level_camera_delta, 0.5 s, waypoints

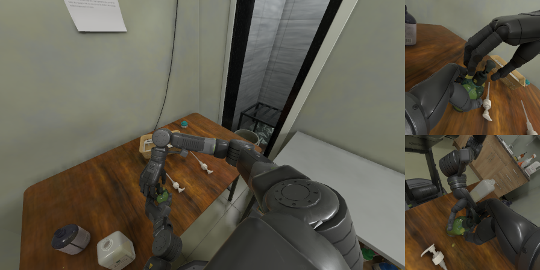R -175 535 301, 0 100 1, -39 1 -92, 46, tips 15 17 124, 21 77 126, 4 79 125, -12 80 122, -28 82 109. L -173 599 308, 15 42 90, 99 0 -17, 47, tips 16 -13 124, 21 -73 125, 4 -77 125, -13 -78 121, -27 -88 110. Base. Head -42 38. Camera 674, 1 63 78, 100 -1 0

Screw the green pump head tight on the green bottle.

R500512500500500500504t500497500i500502500m500501499r500500500l500500501 L500500500500500500485t500470494i500518496m500510498r500504500l500499500 B500500500
